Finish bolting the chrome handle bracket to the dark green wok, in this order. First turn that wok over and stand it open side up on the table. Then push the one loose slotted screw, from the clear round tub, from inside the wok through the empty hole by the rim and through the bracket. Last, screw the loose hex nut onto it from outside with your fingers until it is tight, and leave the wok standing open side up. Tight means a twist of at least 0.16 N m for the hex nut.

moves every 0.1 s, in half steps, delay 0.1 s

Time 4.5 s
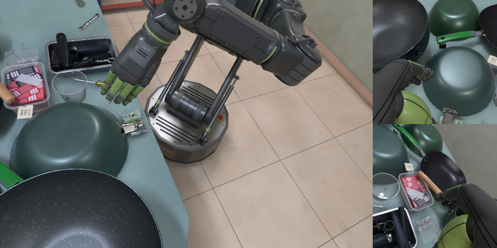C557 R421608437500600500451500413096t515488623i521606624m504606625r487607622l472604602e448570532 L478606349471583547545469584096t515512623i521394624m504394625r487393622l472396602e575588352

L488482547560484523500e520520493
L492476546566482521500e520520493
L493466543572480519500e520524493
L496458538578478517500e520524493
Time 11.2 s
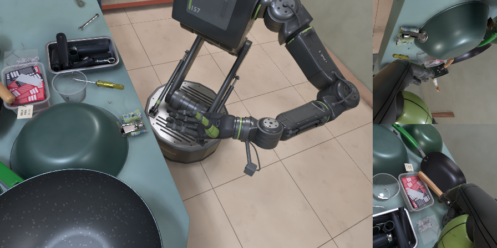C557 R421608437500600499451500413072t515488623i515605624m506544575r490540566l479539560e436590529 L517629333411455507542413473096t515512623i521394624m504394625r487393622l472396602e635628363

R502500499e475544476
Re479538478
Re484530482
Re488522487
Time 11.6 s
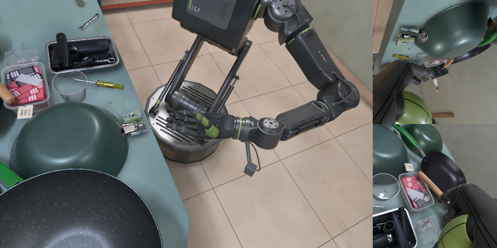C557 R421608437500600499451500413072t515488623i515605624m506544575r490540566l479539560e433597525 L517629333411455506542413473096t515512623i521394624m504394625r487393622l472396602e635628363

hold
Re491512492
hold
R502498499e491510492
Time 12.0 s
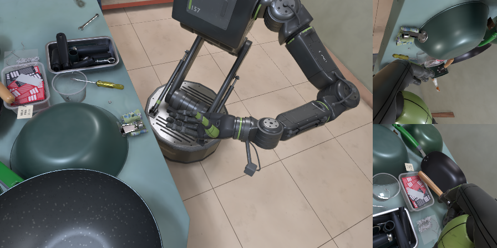C557 R421608437500600500451500413072t515488623i515605624m506544575r490540566l479539560e431600523 L517629333411455506542413473096t515512623i521394624m504394625r487393622l472396602e635628363

Re491510492
hold
Re495506496
hold
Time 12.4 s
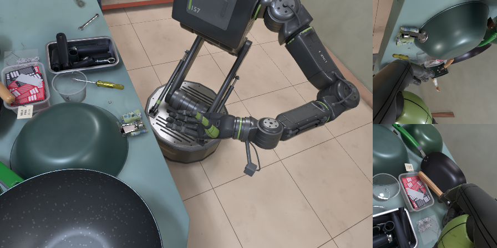C557 R421608437500600500451500413072t515488623i515605624m506544575r490540566l479539560e430603522 L517629333411455506542413473096t515512623i521394624m504394625r487393622l472396602e635628363

hold
Re496506495 Le498500501
hold
hold
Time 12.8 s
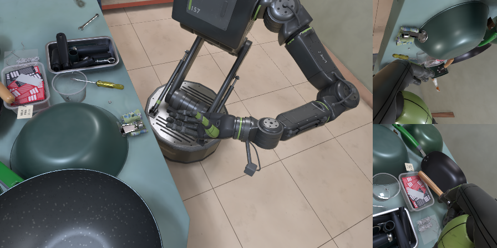C557 R421608437500600500451500413072t515488623i515605624m506544575r490540566l479539560e429603521 L517629333411455506542413473096t515512623i521394624m504394625r487393622l472396602e635628363

Re499502498
Re496508495 Le498502501
hold
R510502490499502498500t500510501i500485501 L497502500t500490501i500510501m500511500r500511500l500508504
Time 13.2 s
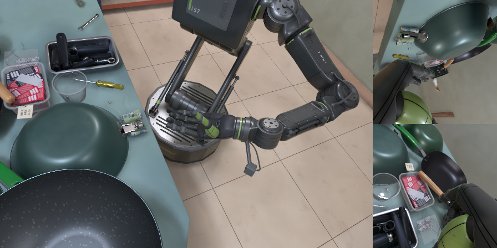C557 R421608437500600500451500413072t515488623i515605624m506544575r490540566l479539560e429604520 L517629333411455506542413473096t515512623i521394624m504394625r487393622l472396602e635628363

R525516474500506500500t500512501i500484500 L495508496t500489501i500512501m500512500r500512500l500509505
R542528456500510500500t500513501i500486496 L492516493t500486501i500513500m500512500r500511500
R557536442500514500500t500510496i501486482e483478460 L488522491t500488500i500511500m500512500r500512500l501507503
R565542433500516500500t500511490i501489484e481460449 L487524490t500488500i500512500m500512500r500512500l501509503e480520497
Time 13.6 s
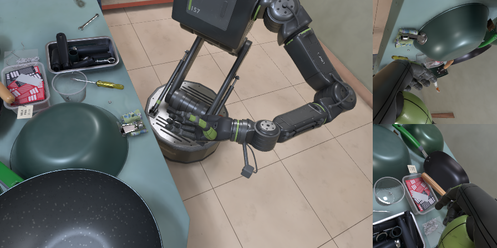C557 R427613430500600500446500416049t515501624i515586622m506544575r490540566l479539560e427603517 L515631332411455507542413473075t515498625i521409625m504407625r488406622l472404607e634630363

R568544431500518500500t501512483i501491489 L486524488t500488500i500511500m500512500r500512500l500510502e480524497
R573548425500522500500t501510486i500497497 L486526491t500491500i500504500m500502500r500506500l500508501
R572548426500520500500t500507494 L486524488t500499500i500503500m500503500r500503500l500502500
R570548430500518500500t499504501i501493498m500499498r500501499l500500499 L484526489t500496500i500504500m500503500r500502500l500503500
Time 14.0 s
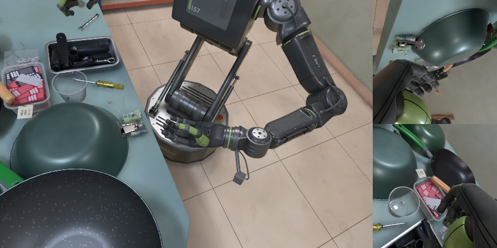C557 R442623414500600500435500424028t516516608i516575607m506544575r490540566l479539560e422593502 L512637330411455507542413473051t515485625i521420625m504418625r488419622l472416610e630634362

R568546431500518500500t500501499i500498500m500499500r500501500l500499500 L483526490t501479496i500513498m500508498
R568546431500520500500t500501498l500500501e511460369 L486524491t500495500i500503500m500502500
R567544432500520500500m500500501l500500501e526462368 L486524491t500505500i500496500
R567544432500518500500t500502499i500499500e536480368 L486524491i500493501
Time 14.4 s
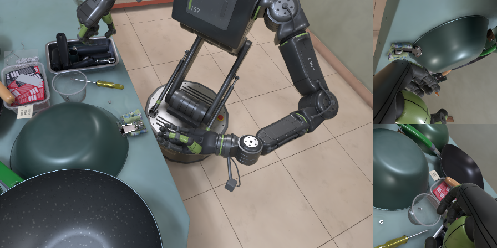C557 R456633398499600501425500434024t516519607i517572607m506543574r490541566l479539560e422584474 L508643327411455507542413473035t515475624i521427625m504423625r488421622l472419610e625638361

R568546431499518498500t501510497i502491497m500500498r500500498l500500498e544494372 L486526491
R567544429497518500500t501501500i500501501m500501500r500499500l500500499 L486524491
R565544431498518501500t500499500i499503501 L487522492
R565546433500518500500m500500501r500500501 L487520492
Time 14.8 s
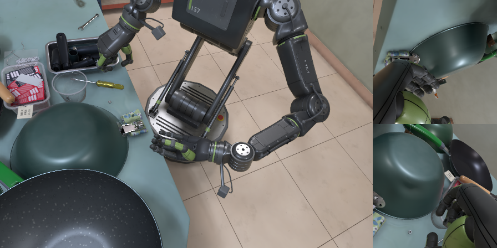C557 R471644382500600500416500446018t517523606i517570607m506544574r490540565l478539559e431582446 L504649325411455506542413472047t515484624i521422625m504422625r488421622l472419610e620641361

R560546437500518500500 L488516494
R550548447498514501500i500501500e560526427 L490510497499500498500
R537554459497508500500e544530449
R522556473497504500500e527538467
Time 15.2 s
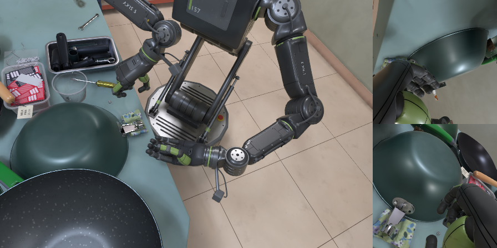C557 R483655368499600501410500456022t516521606i517573608m506543574r490540566l478539559e445588425 L502653323411455507541413473048t515484624i521422625m504422625r488421622l472419610e616643361

R512560483e519546476
R508560487e514546482
R506560488
R506554491
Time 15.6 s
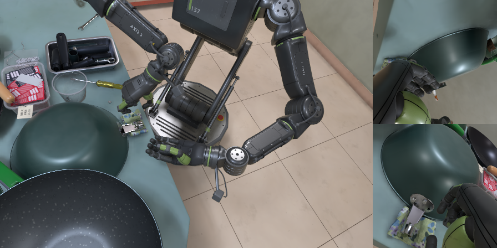C557 R486669364500600500410500457022t516521606i517573608m506543574r490540566l478539559e450597418 L502653324411455507541413473048t515484624i521422625m504422625r488421622l472419610e616643361

R505544494
R502530496
R500514500 L500498503
hold
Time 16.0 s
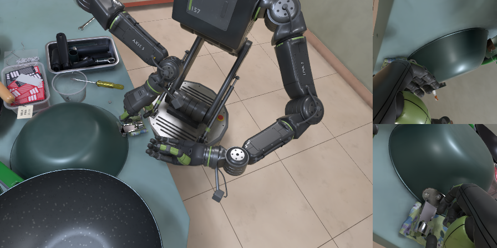C557 R487678362500600500410500457022t516521606i517573608m506543574r490540566l478539559e452604416 L502653324411455507541413473048t515484624i521422625m504422625r488421622l472419610e616643361

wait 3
R500496503 L500496503
R500494503 L498496504
hold
L500496503
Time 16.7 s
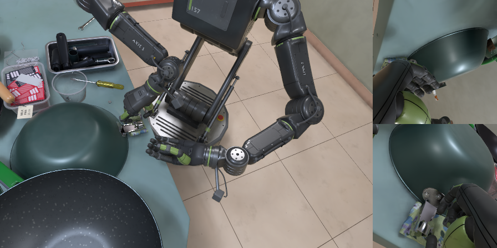C557 R487678362500600500410500457022t516521606i517573608m506543574r490540566l478539559e452604416 L502653324411455507541413473048t515484624i521422625m504422625r488421622l472419610e616643361

L500496503
hold
R500502503t500502500i500498500
R500506503t501507499i501493498m500500498r500500498l501500499
R500512500t500503500i500497499m500500499r500500499l501500500
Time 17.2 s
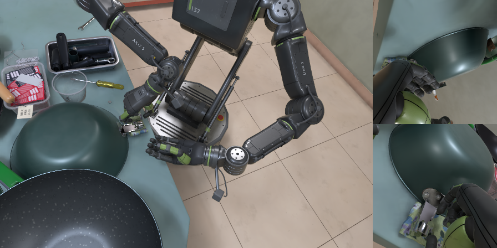C557 R487678362500600500410500457022t516521606i517573608m506543574r490540566l478539559e452604416 L502652324411455507541413473048t515484624i521422625m504422625r488421622l472419610e616643361

R500518500t501508498i501493497m500500497r500500498l501501498
R501520502t500497501i500503501m500500501r500500501l500500501
R501520502
R500518500i499504502
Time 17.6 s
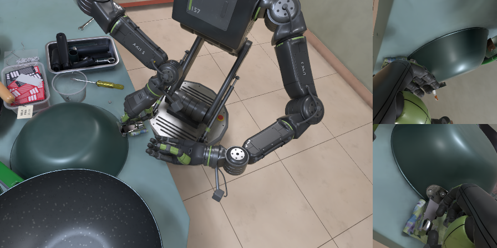C557 R487682362500600500410500457012t517528605i518567606m506543572r490540565l479539558e453607416 L502652324411455507541413473048t515484624i521422625m504422625r488421622l472419610e616643361

R500516500
R500510500
hold
hold
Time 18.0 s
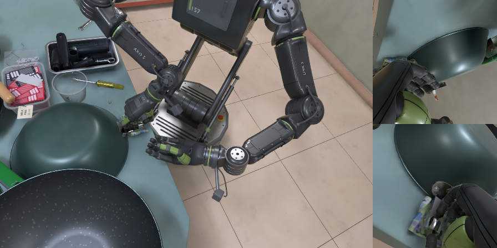C557 R488685361500600500410500457019t517523607i517571608m506543574r490540566l479539559e453609415 L502652324411455507541413473048t515484624i521422625m504422625r488421622l472419610e616643361

hold
Rt501505500i501495500
hold
Rt500504500i500495500
Rt500502500i500495500
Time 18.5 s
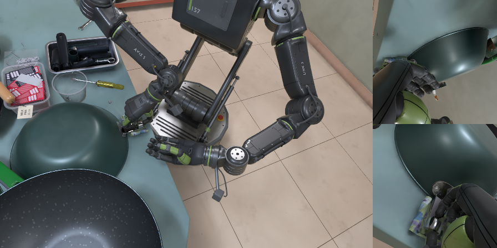C557 R488685361500600500410500457013t518527607i518567608m506543574r490540566l479539559e453609415 L502652324411455507541413473048t515484624i521422625m504422625r488421622l472419610e616643361

Ri501495500
Rt500502500i501495500
Rt500503500i501495500
Rt500504500i499500500
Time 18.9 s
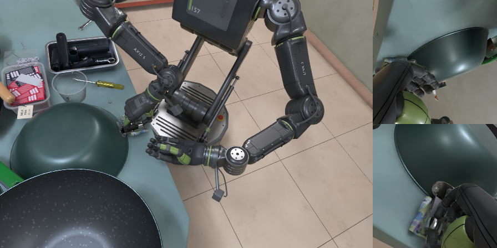C557 R488685361500600500410500457008t517529607i518562608m506543574r490540566l479539559e453609415 L502652324411455507541413473048t515484624i521422625m504422625r488421622l472419610e616643361

Rt500502498i500497498
Rt500506496i501493495m500500497r500500497l500500498
Rt501509495i502489494l501500497
Ri502490495m500500497r500500497
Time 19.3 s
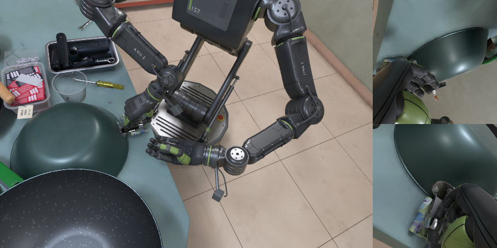C557 R487686361500600500410500457006t517531606i518560607m506543572r490540564l479539558e453609415 L502653324411455507541413473048t515484624i521422625m504422625r488421622l472419610e616643361

Rt501509496i502491496m500500497r500500497l501501497
Ri501492497m500500497r500500497
Rt500508497i501492497m500500497r500500497l500500498
Ri501492497m500500497r500500497l500500498
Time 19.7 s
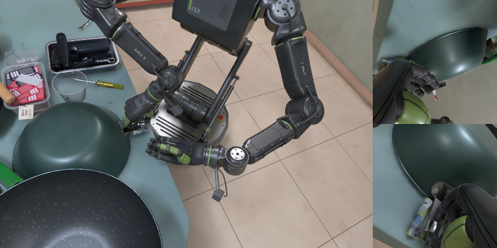C557 R488686361499600500409499457000t519536605i519555606m506543568r490540561l479540555e454610415 L502652324411455507541413473048t515484624i521422625m504422625r488421622l472419610e616643361

Rt500508496i501492497m500500497l500500498
hold
Rt500509495i501492497m500501497r500501498l500501498
hold
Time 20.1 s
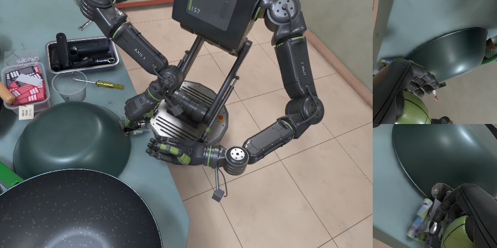C557 R488686361499600500410499457000t518537606i519554606m506543565r490540558l479540553e454610415 L502653324411455507541413473048t515484624i521422625m504422625r488421622l472419610e616643361

hold
Rm500501499r499501499l500501499
hold
hold
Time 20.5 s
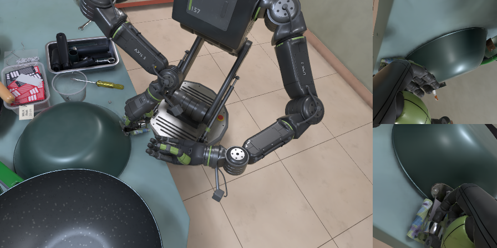C557 R488686361499600500410499457000t518536606i519553606m506545563r490541556l478541551e454610415 L502652324411455507541413473048t515484624i521422625m504422625r488421622l472419610e616643361

R500488500r500502499
R502478499e502482499
R504468495
R505464494
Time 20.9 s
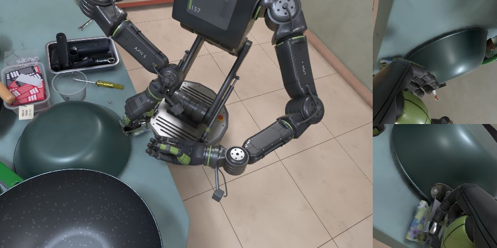C557 R488683361499600500409499457000t518537606i519553606m506545563r490543556l478542551e454608415 L502652324411455507541413473048t515484624i521422625m504422625r488421622l472419610e616643361

R504460495502500496500
R504460495
R504466495
R503474498
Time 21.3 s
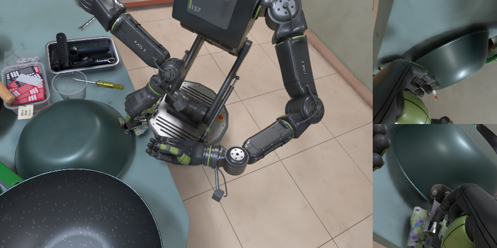C557 R489676359501600501409501458000t518537606i519554607m506545563r490543556l478542551e454604415 L502653324411455507541413473048t515484624i521422625m504422625r488421622l472419610e616642361

R502484499
hold
R500494503
hold
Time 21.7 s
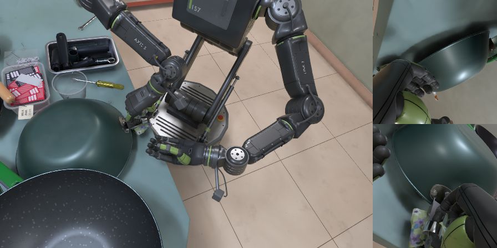C557 R489674358501600501410501457000t518537606i519554607m506545563r490543556l478542551e454603415 L502653324411455507541413473048t515484624i521422625m504422625r488421622l472419610e616642361

R498494501
R502484499
R502472496i502492494
R505460494500498500500
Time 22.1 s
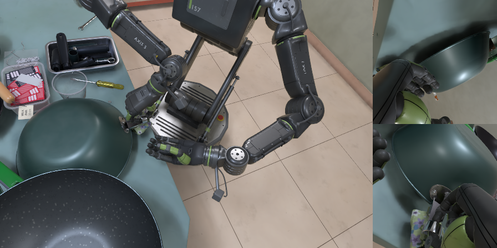C557 R490672358501600501409501457000t518537606i519554607m506545563r490543556l478542551e454602415 L502653324411455507541413473048t515484624i521422625m504422625r488421622l472419610e616642361

R507452492e510470497
R507448492t501510495i501489494
R506446491498500501500 L500498503
R506444491 L492502503
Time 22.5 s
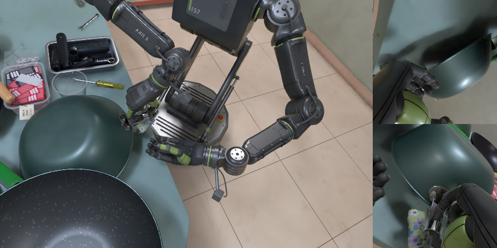C557 R491662356501600501410501457000t518537606i519554608m506545563r490543556l478542551e456597414 L502653324411455507541413473048t515484624i521422625m504422625r488421622l472419610e617643361

R506446491 L482510506
R506448491 L476516508
R506450491 L473518508
R507458492 L472520509
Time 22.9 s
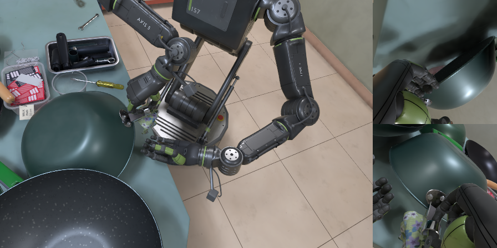C557 R492652353500600501410501457000t519537607i519554609m506545562r490543556l478542551e457592414 L498655325411455507541413473048t515484624i521422625m504422625r488421622l472419610e614645360

R505466496 L472518509
R500480500 L476516508
R498490501 L480512507
L490506503
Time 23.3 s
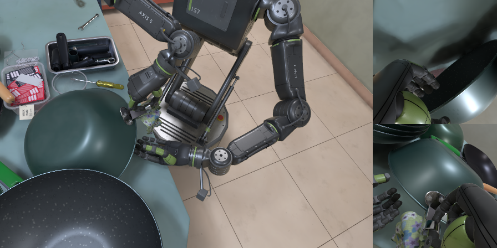C557 R493646352500600501410501457000t519537607i519554609m506545562r490543556l478542551e459589414 L493660326411455507541413473048t515484624i521422625m504422625r488421622l472419610e608648361

hold
hold
hold
hold
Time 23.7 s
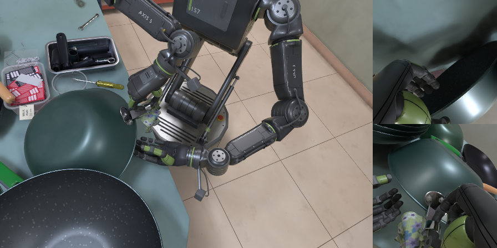C557 R493646352500600500410501457000t519537607i519554609m506545562r490543556l478542551e459589414 L492661326411455507541413473048t515484624i521422625m504422625r488421622l472419610e607648361

L500496503
R497498502
hold
hold
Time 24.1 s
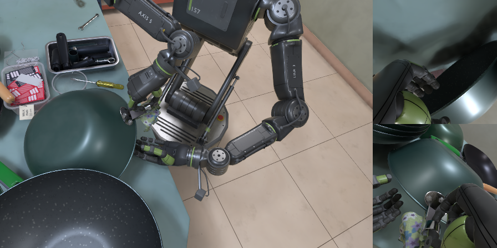C557 R493646352500600500410500457000t519537607i519554609m506545562r490543556l478542551e459589414 L492660326411455507541413473048t515484624i521422625m504422625r488421622l472419610e607648361

R500496503i502489491
hold
hold
hold
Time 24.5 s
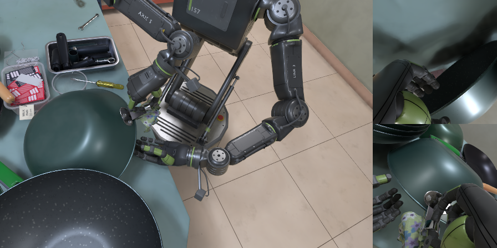C557 R493647352500600501410500457000t520536607i521554608m506545562r490543556l478542551e458589414 L492660326411455507541413473048t515484624i521422625m504422625r488421622l472419610e607648361

hold
hold
hold
hold
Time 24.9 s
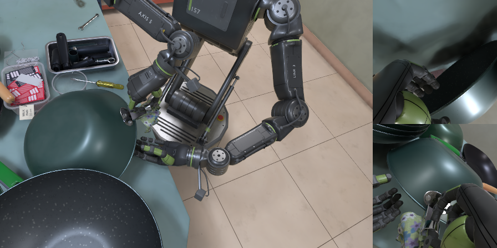C557 R493647352500600501410500457000t520536607i521554608m506545562r490543556l478542551e459589414 L492660326411455507541413473048t515484624i521422625m504422625r488421622l472419610e607648361

hold
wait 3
L492492499504498505500t500495500i500505500m500505500r500505500l500504500
L481486494506498508500
L474482495505498506500t500495500i500505500m500505500r500505500e468510504
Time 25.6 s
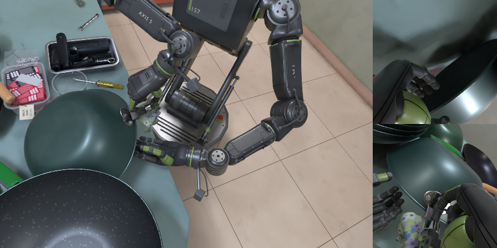C557 R493647352500600501410500457000t520536607i521553608m506545562r490543556l478542551e459589414 L491659325412453505544415471043t515482624i521424625m504424625r488423622l472421610e606649361

L470476497504498505500t500496500m500501500r500504500l500504500
L470476500t501483496i500509498m500504498
L471476502t500495499i500504499m500502499
L476476501t501485496i500510498m500506499
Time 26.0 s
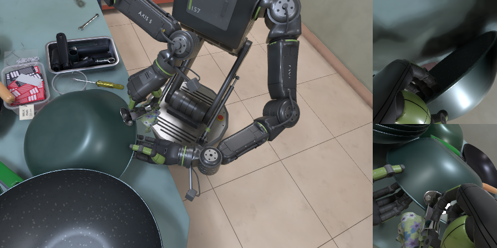C557 R493647352500600501410500457000t520536607i521553608m506545562r490543556l478542551e459589414 L484655324413451503546417470025t516470622i521432624m504429624r488428622l472425610e600649361

L481482502t499509502i500496501m500499501
L490488503
hold
Lt500504501
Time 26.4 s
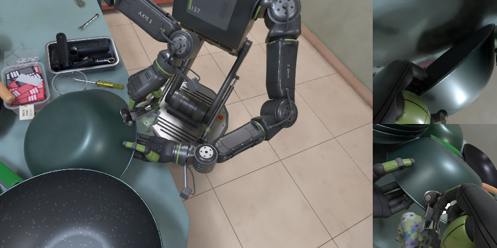C557 R493647352500600501410500457000t520536607i521553608m506545562r490543556l478542551e459589414 L481652324413451503546417470031t515476624i521430625m504429625r488428622l472426610e597648360

hold
Lt500495500i500504500m500504500r500505500l500504500
hold
Lt500495500i500504500m500505500r500505500l500504500
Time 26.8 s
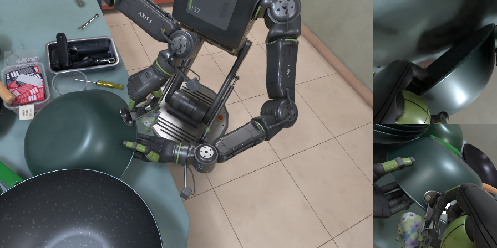C557 R493647352500600501410500457000t520536607i521553608m506545562r490543556l478542551e459589414 L481652324413451503546417470029t515475624i521431625m504431625r488431622l472428610e597648360

Ri500488491 Lt500496500i500504500m500505500r500505500l500505500
Lt500496500i500504500m500505500r500505500l500505500
Lt500496500i500504500m500505500r500506500l500506500
Lt500496500i500504500m500505500r500506500l500506500
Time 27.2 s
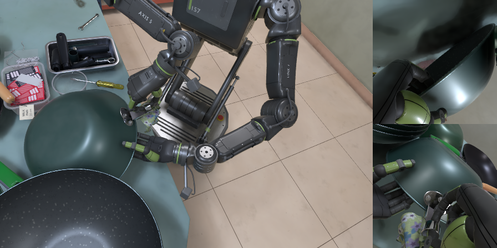C557 R493647352500600501410500457000t519536607i520553608m506545562r490543556l478542551e459589414 L481652324413451503546417470019t515470624i521436625m504437625r488437622l472434610e597648360

Lt500496500i500504500m500505500r500506500l500506500
Lt500496500i500505500m500505500r500506500l501506500
Lt500496500i500505500m500505500r500503500l501501499
Lt500496500i500505500m500505500r500500499
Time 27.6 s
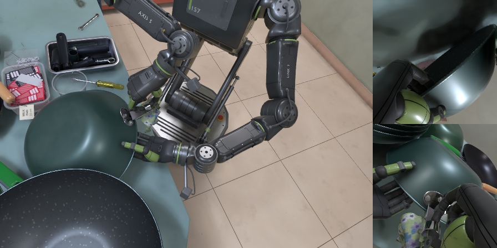C557 R493646352500600500410500457000t519536607i520553608m506545562r490543556l478542551e459589414 L481652324413451503546417470008t515465624i521441625m504443625r487444622l472440610e597648360

Lt500496500i500505500m500505500
Lt500499500i500505500m500504500
Lt500493498i500503499m500502499r500501500
Lt502477490i499511495m500506496r500503499
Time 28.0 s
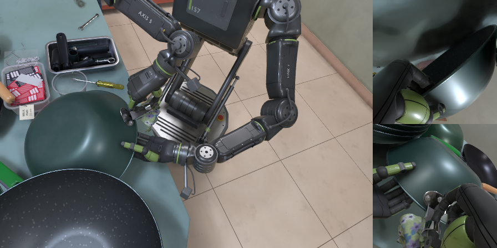C557 R493646352500600500410500457000t519536607i520553608m506545562r490543556l478542551e459588414 L481652324413451503546417470001t515463625i521447626m504447626r487443621l473439609e597648360

Lt505463480i499518490m501510494r501505498l500501500
Lt506461476i498520489m501512493r501506498l500502500
Lt506462477i499521489m501513493
hold
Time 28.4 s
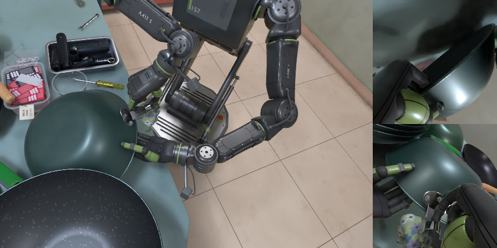C557 R493646352500600500410500457000t519536607i520553608m506545562r490543556l478542551e459588414 L481652324413451503546417470000t516459623i521448625m504447625r488444622l473439609e597648360

Lt505463478r501506497l500503499
hold
Rt502511494
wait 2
R496494508498500501500 L496492505498502497500
R494492512 L493486508491504494500
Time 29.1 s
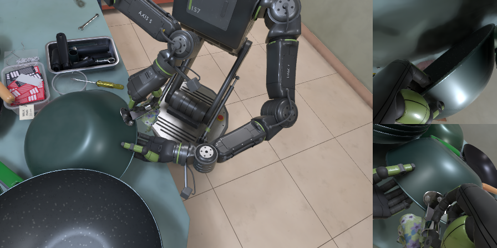C557 R493646352500600501410500457000t519536607i520553608m506545562r490543556l478542551e459588414 L481652324413451503546417470000t516459623i522448625m503447625r488444621l473440609e597648360

R492492513 L493482510488504494500
R494494515 L493484510488504494500
R495496514 L496486511489504496500
R498498514 L496486511489504496500
